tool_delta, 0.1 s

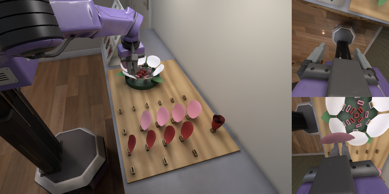R -64 414 577, -5 99 11, 93 0 38, 13. L -360 299 749, 0 100 0, 30 0 -95, 94. Base. Camera 557, -1 71 71, 100 1 0

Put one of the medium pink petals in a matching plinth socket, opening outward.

R547529508505501454496 B500500500
